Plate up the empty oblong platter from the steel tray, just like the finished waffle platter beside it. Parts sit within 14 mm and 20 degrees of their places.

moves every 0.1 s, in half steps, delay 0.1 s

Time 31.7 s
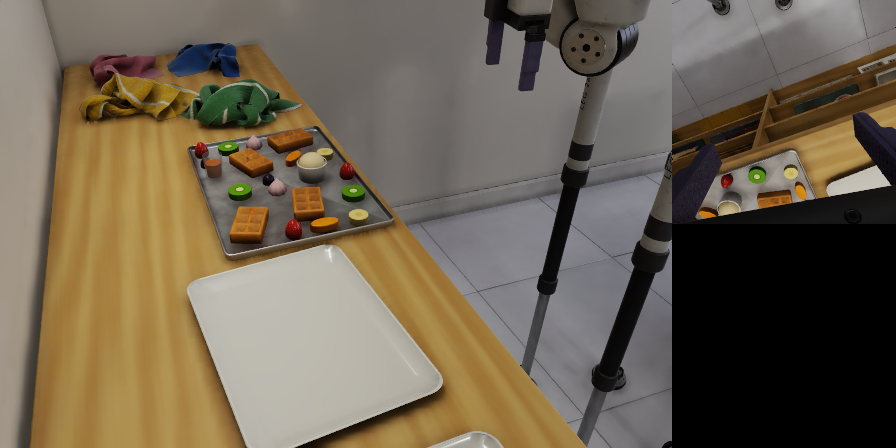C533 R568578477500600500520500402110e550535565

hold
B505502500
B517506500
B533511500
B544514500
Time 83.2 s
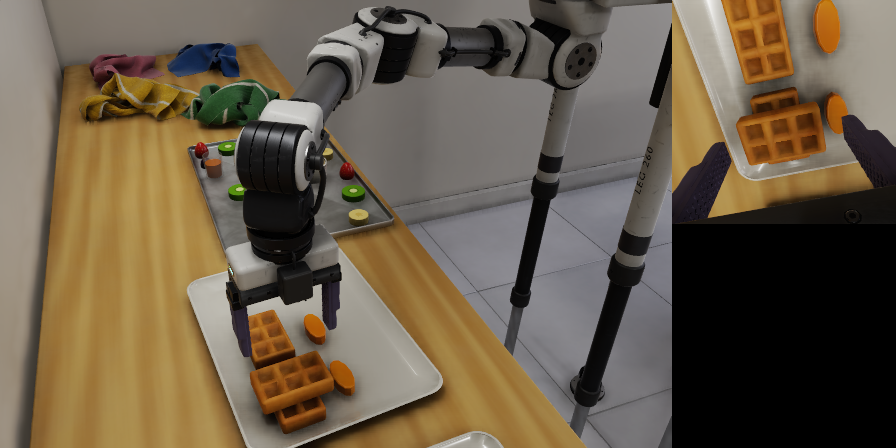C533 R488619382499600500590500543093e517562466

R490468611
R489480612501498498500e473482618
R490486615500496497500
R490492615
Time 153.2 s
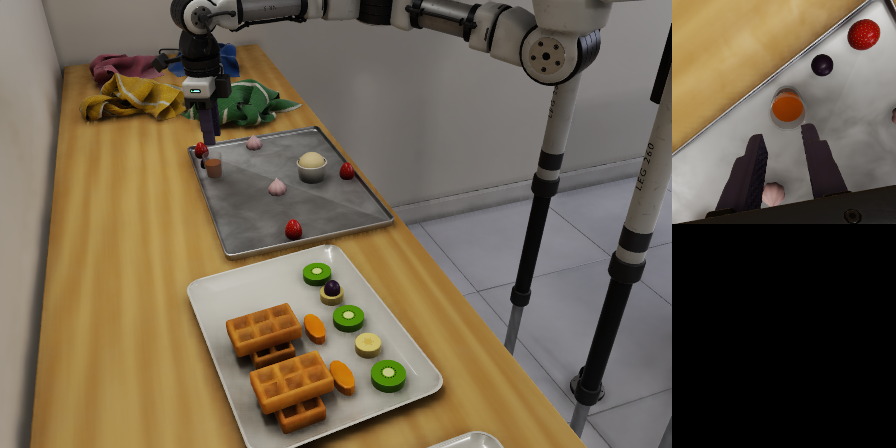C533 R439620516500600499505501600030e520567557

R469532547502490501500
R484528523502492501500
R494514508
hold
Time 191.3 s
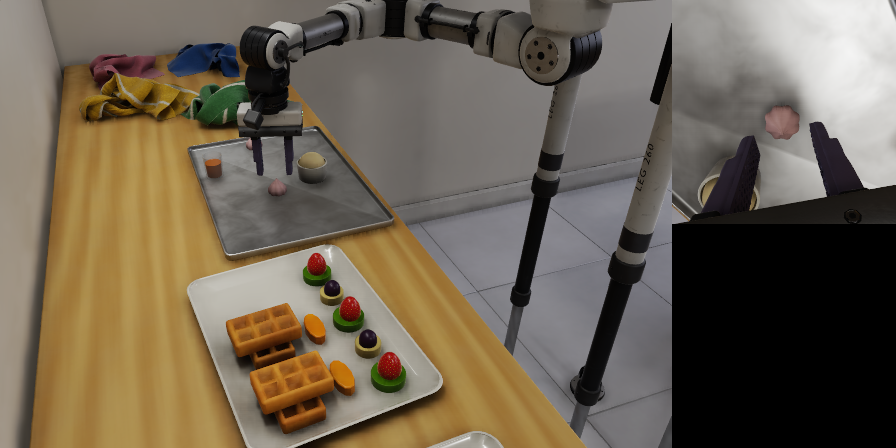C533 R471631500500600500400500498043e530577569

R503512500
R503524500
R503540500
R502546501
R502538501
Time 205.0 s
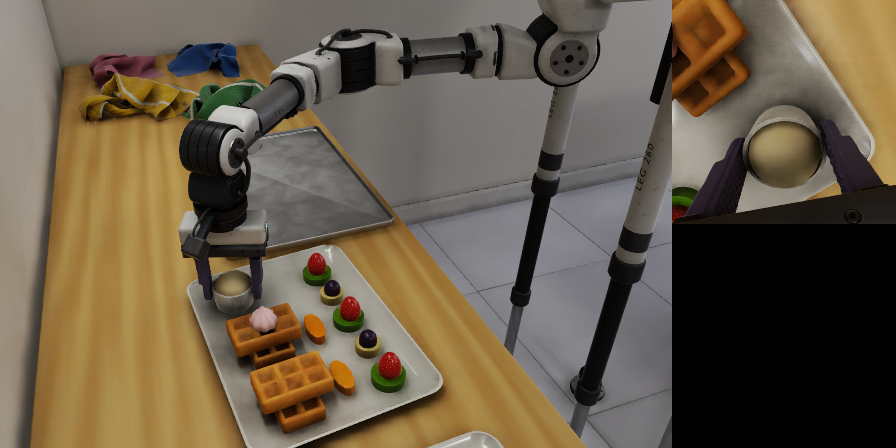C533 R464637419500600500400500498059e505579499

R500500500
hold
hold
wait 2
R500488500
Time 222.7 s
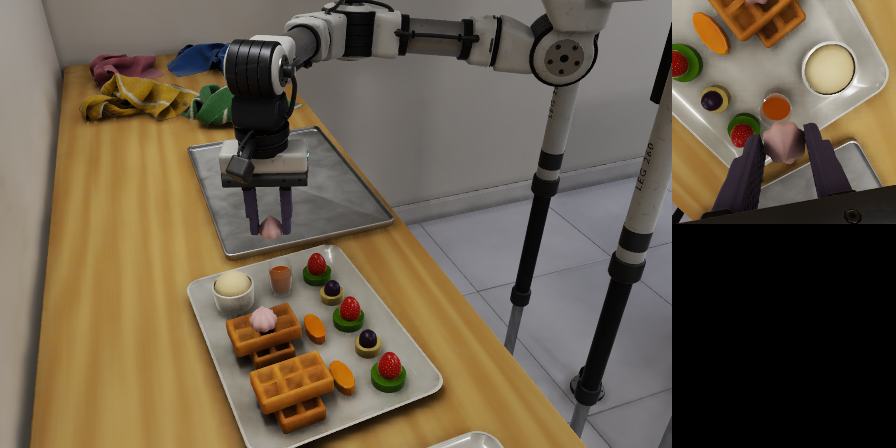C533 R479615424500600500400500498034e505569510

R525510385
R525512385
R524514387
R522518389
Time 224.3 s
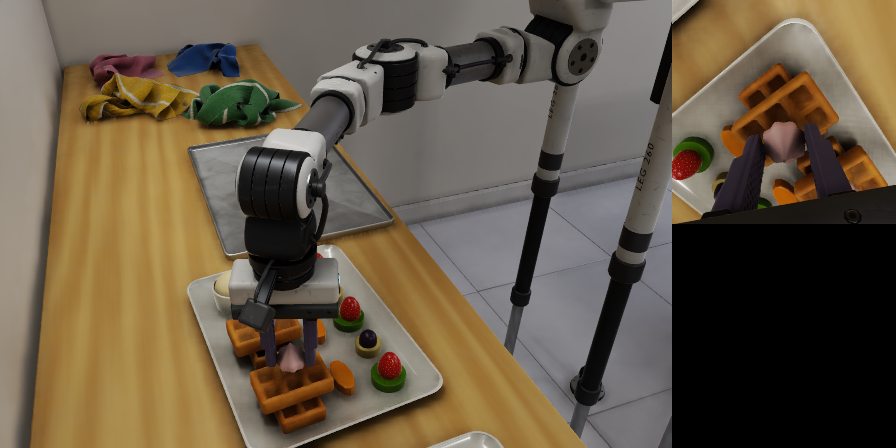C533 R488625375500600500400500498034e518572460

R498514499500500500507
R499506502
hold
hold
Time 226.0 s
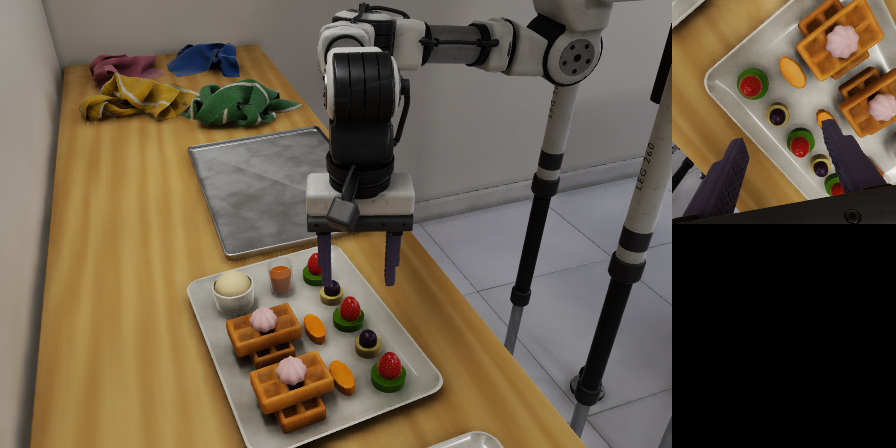C533 R510606391499600500400499498069e510564479

R579472561500500497534e494454554
R581478562e494470550
R580484559501500498500
R576492556
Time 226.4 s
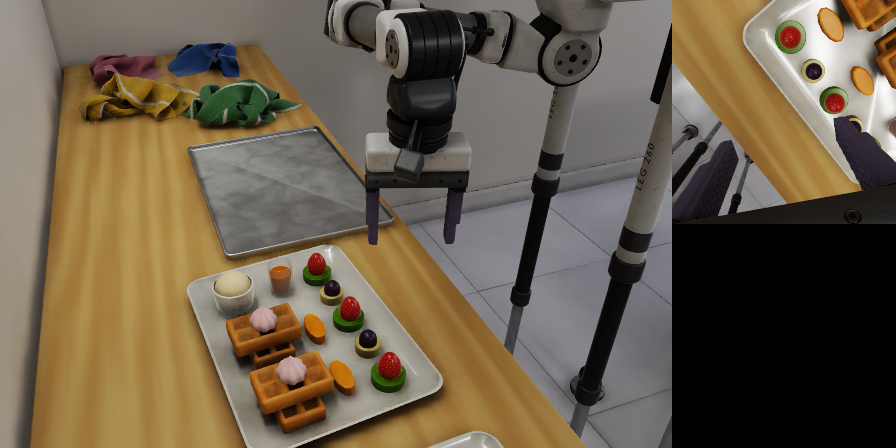C533 R526601403499600499400499498087e509557490

R567500550
R547508533
R526512518
R510510507
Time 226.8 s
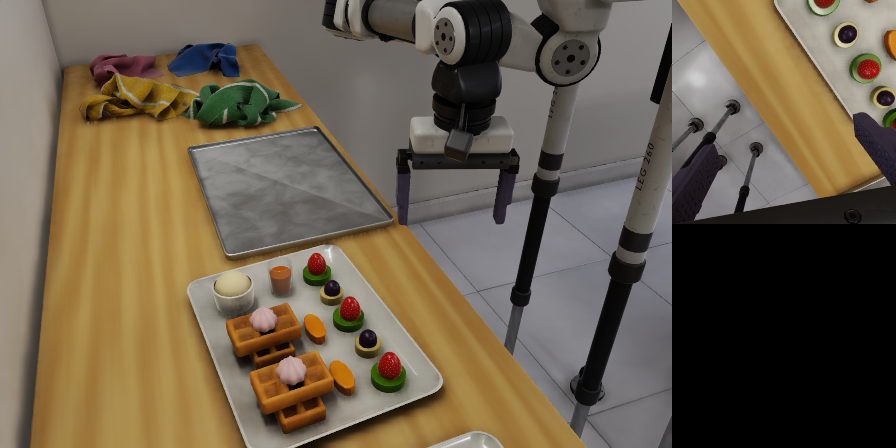C533 R539602412500600500400500498110e508556497

hold
hold
hold
hold
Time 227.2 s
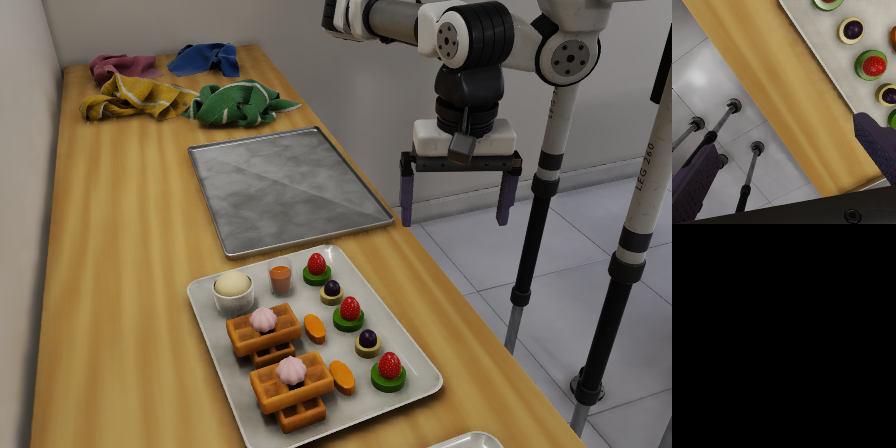C533 R539602413500600500400500498110e508557497

hold
hold
hold
hold
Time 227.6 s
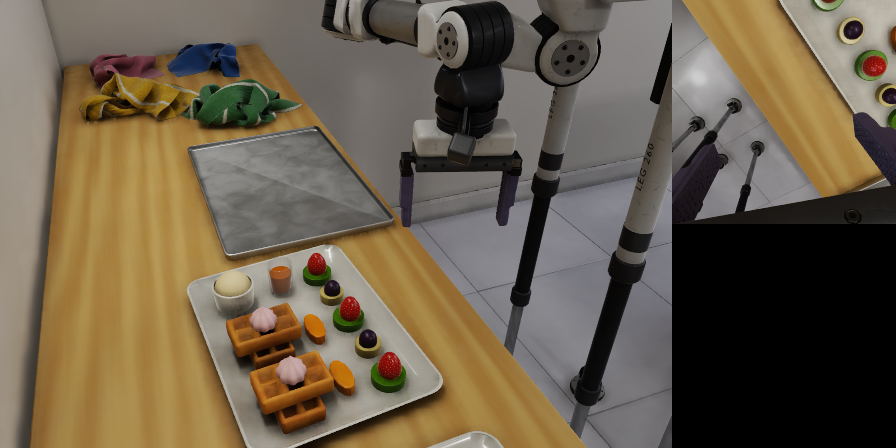C533 R539602413500600500400500498110e508557497

hold
hold
hold
hold
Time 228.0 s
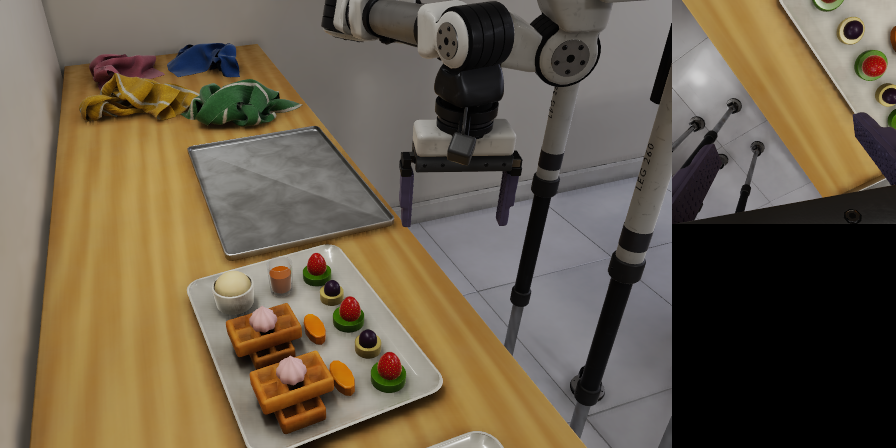C533 R539602413500600500400500498110e508557497

done
